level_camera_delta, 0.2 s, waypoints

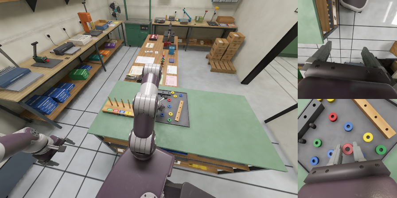R 123 737 518, 45 82 36, 62 0 -78, 34. L -453 590 119, 0 100 0, -32 0 -95, 94. Base. Head -65 50. Camera 802, 0 77 64, 100 0 0

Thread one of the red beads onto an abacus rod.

R421439507497485501490 L500500500499501500500 B500500500 E503500
